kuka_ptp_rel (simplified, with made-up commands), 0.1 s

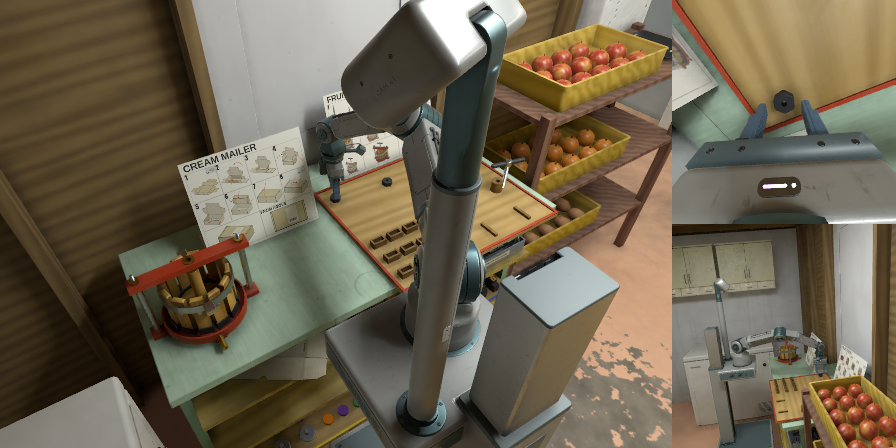R joints 30 71 44 66 -49 60 -55, 703 -101 54, 0 0 -100, -95 32 0, 49. Torso joints 561. Base. Camera -379 450 1005, 66 -33 -67, -49 -87 -5

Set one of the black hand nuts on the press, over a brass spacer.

PTP_REL {A1 -0.03, A2 0.19, A3 -0.10, A4 -0.06, A5 -0.06, A6 -0.16, A7 -0.01}
